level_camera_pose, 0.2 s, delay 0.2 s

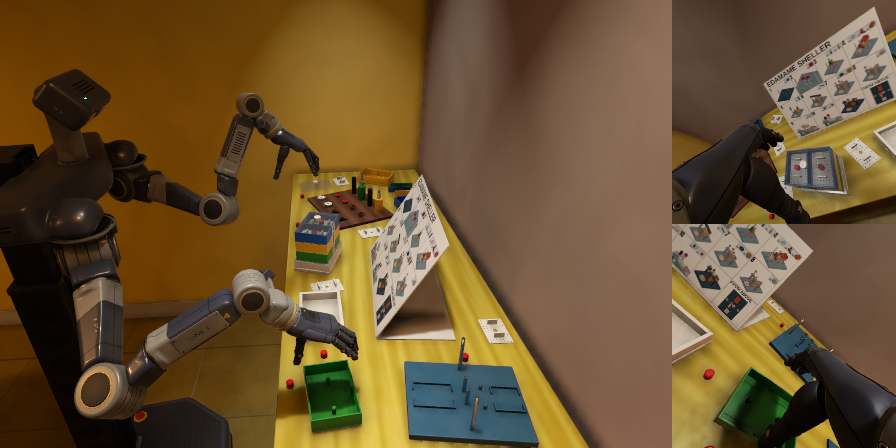R -38 678 707, 10 99 2, 98 -11 19, 96, tips 15 -12 123, 21 106 124, 4 106 125, -13 107 122, -28 104 102. L -128 469 1233, 0 100 0, -98 0 -21, 96, tips 15 12 123, 21 -106 124, 4 -106 125, -12 -107 122, -28 -104 102. Base. Camera 795, -1 46 89, 100 2 0
R491669427510599502598489519096t500500500i500500500m500500500r500500500l500500500 L468617558500600500402500479096t500500500i500500500m500500500r500500500l500500500 B500500500

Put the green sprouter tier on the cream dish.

R493681423513599503598487517096
